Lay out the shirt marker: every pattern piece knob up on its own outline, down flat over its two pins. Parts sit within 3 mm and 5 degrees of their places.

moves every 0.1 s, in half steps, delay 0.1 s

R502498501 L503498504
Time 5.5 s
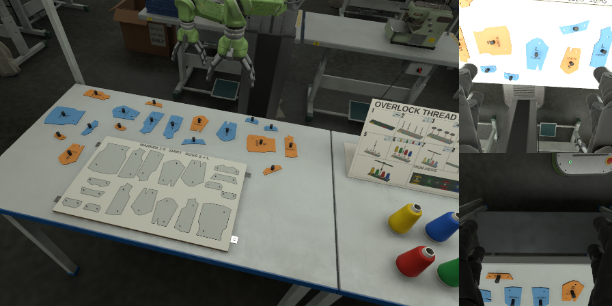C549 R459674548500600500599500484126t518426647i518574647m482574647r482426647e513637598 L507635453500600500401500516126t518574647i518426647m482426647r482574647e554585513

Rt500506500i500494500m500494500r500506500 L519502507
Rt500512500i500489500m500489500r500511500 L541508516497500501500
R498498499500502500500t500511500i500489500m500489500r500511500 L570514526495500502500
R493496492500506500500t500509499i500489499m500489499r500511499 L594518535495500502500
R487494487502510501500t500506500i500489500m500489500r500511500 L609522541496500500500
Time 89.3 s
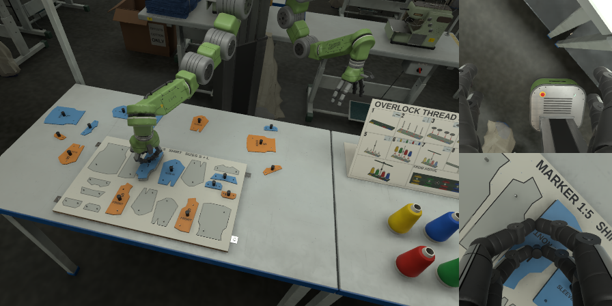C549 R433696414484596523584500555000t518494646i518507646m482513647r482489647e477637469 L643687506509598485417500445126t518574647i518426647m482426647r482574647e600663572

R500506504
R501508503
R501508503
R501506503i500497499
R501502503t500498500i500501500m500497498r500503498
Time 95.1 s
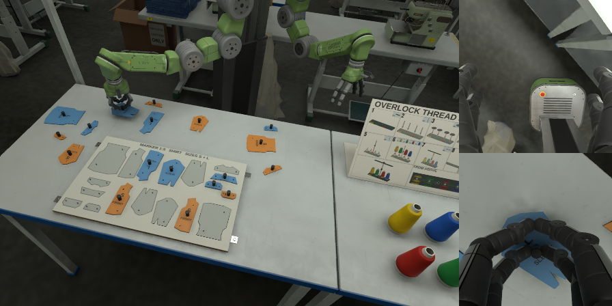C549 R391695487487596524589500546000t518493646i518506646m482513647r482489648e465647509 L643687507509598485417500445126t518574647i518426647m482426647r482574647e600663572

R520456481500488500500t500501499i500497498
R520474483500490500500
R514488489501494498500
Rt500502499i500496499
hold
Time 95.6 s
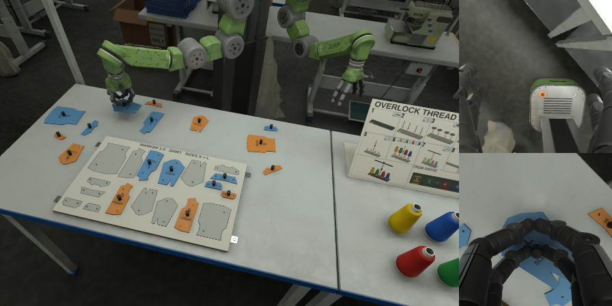C549 R395689483486596524585500552000t518492646i518506646m482513647r482489648e468645508 L643687506509598485417500445126t518574647i518426647m482426647r482574647e600663572

hold
hold
R505498498499496502500
R514498489499492502500
R533498469500482500500
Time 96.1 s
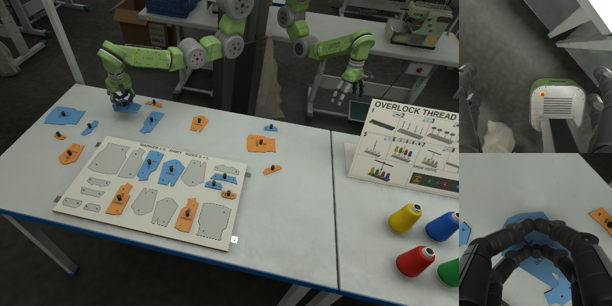C549 R395689483485596523584500554000t518492646i518505646m482513647r482489648e468645508 L643687507509598485417500445126t518574647i518426647m482426647r482574647e600663572

R552498448500470500500
R571498428500460500500
R584498416499454497500
R590498413499450497500
R591500411500448500500
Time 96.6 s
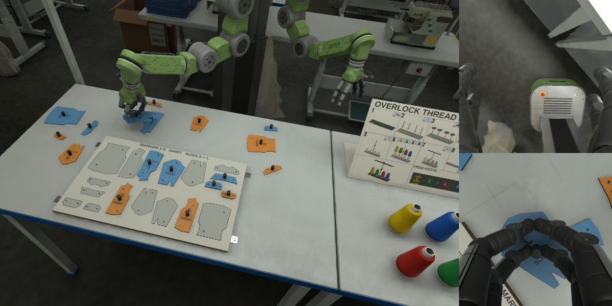C549 R415689462478596516557500582000t518492646i518505646m482513647r482489648e481647505 L643687506510598485417500445126t518574647i518426647m482426647r482574647e600663572

R588500412498450499500
R589498410499450497500
R588496412498450499500
R588498412498448499500
R588498412499448497500
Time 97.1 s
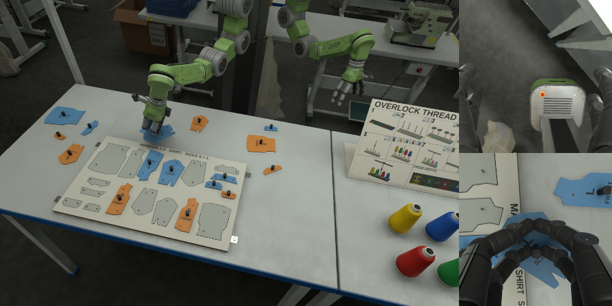C549 R437689439473596505517500599000t518492646i518505646m482513647r482489648e490648501 L643687506510598485417500445126t518574647i518426647m482426647r482574647e600663572

R588498412498450499500
R588498412498450499500
R587498409498448499500
R584500412498450499500e521484457 Le500502500
R580506419498454499500
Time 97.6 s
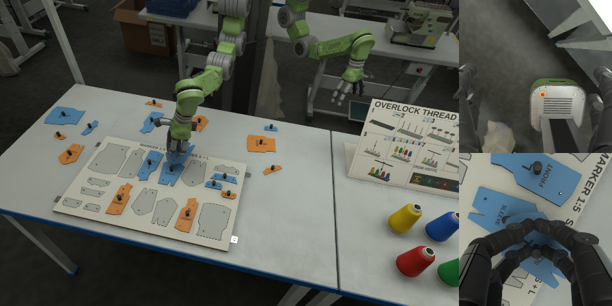C549 R461689413474596492469499595000t518492646i518505646m482513647r482489648e496647492 L643687506510598485417500445126t518574647i518426647m482426647r482574647e600663572

R563516435498462499500
R544524455498474499500
R523524476498486499500
R508520493498494499500
hold
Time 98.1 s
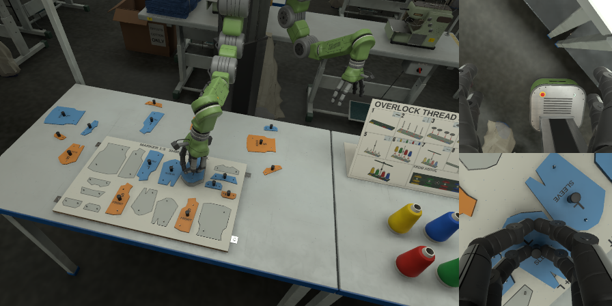C549 R475695399477596486445499583000t518492646i518505646m482513647r482489648e501646484 L643687506509598485417500445126t518574647i518426647m482426647r482574647e600663572

R498500504498500499500
hold
hold
R499502502499500497500
R499506502
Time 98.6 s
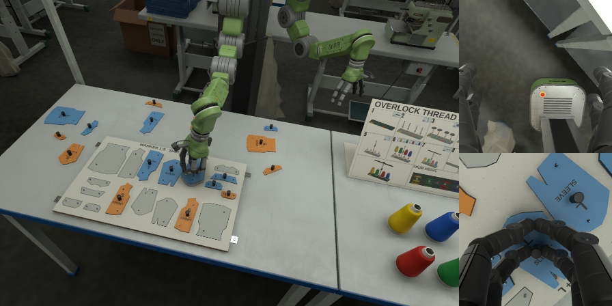C549 R475696399478596485445500583000t518492646i518505646m482513647r482489648e500647484 L643687506509598485417500445126t518574647i518426647m482426647r482574647e600663572

R501508503
R501508503
R501508503
R501506503i500497498
Rt500499500i500501499m500496498r500504498
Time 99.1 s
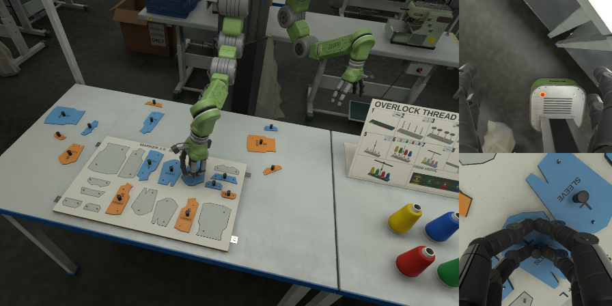C549 R475699399478597485445500583000t518492646i518505646m482513647r482489648e500648484 L643687506509598485417500445126t518574647i518426647m482426647r482574647e600663572

R501500503t500493501i500509501m500503499r500497499
Rt500488501i500514501m500507499r500492499
Rm500507499r500491499
Rt500494500i500508500m500506500
Rm500503500r500497500
